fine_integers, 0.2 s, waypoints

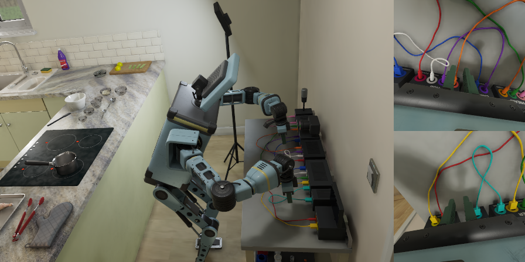R 532 -341 93, 13 0 -99, 0 100 0, 20. L 542 125 93, 14 0 -99, 0 100 0, 19. Base. Camera 410 -1521 1239, -18 83 -53, 98 13 -13
53157,-34094,9265,32,30083,43,2038,54210,12525,9276,-30,30028,-4,1879,0,0,0

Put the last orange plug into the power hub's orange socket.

53178,-34106,9251,34,30083,38,2038,53424,12512,9299,-45,30101,9,1879,21,-5,-3
